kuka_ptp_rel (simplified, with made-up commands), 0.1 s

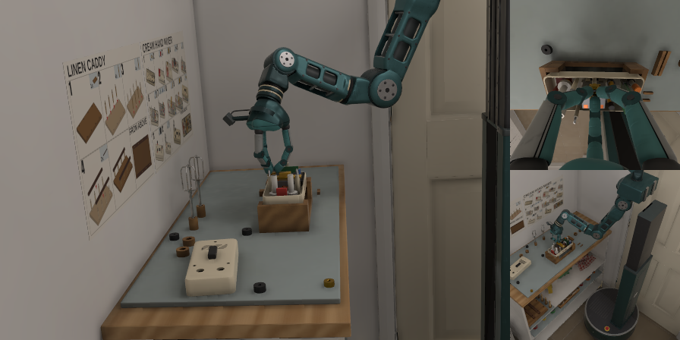R joints -21 20 97 24 -85 145, 483 204 137, -1 -1 -100, -49 -87 1, 7, tips 0 -12 153, 10 6 152, -10 6 153. Torso joints 838. Base. Camera 333 1718 527, 12 -96 -25, -99 -10 -8

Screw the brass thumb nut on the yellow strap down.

PTP_REL {A1 0.76, A2 2.24, A3 -4.10, A4 4.59, A5 -5.73, A6 -11.16}
GRIP(6.3)
